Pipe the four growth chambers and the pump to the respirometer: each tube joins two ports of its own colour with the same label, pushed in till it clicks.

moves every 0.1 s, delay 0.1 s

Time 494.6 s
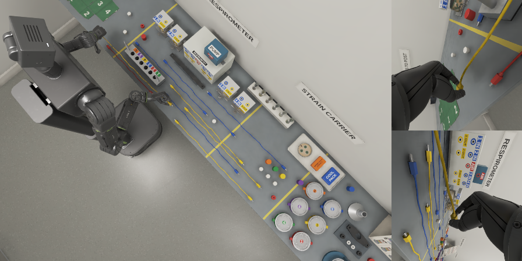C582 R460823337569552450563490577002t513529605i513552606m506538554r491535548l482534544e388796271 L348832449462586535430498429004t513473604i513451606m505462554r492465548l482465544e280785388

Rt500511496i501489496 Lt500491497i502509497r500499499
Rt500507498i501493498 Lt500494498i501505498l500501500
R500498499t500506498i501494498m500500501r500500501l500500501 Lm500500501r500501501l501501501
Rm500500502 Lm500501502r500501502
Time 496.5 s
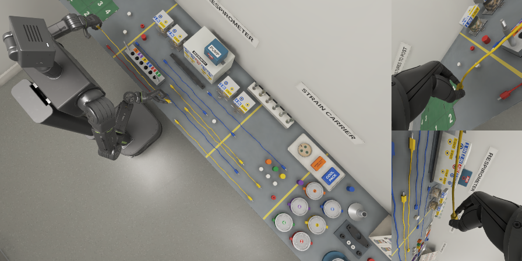C582 R459806335581536454552491585002t513529605i513552605m506537556r492535550l482534545e388793265 L352813453487598513429500430004t513473604i513450605m505463555r492465549l482465545e274777398

R504489506491490495500 L525445521485501479500t500493498i501507498
R506490510491490495500 L529445522485500479500t500492498i501508498m500500499l500500499e508484540
R509490515490489496500 L534445524485500479500t500493498i501507498e510478546
R511490521491489497500 L538446525486499479500t500494498i501506498e514478547
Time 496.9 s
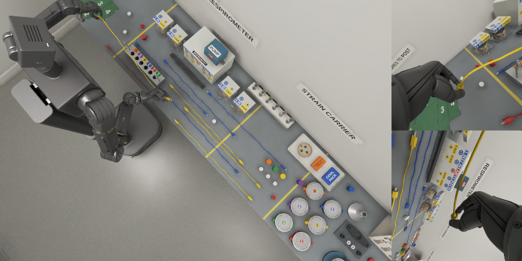C582 R460802337588527460542497591002t513529605i513552605m506537556r492535550l482534545e392792262 L361796459509600497429505430004t513473604i513450606m505463556r492465549l482465545e275773409

R514490527491489499500 L543448526488498480500t500493498i501507498
R517490533491489500500 L547451526489497482500t500491498i501508498r500500499
R520489539491489501500 L550455525491496484500t500490497i501509497m500499499
R522489544491488503500t499508497i501492498e539515535 L553458525492495486500t501489497i502511497r500499498l500500499
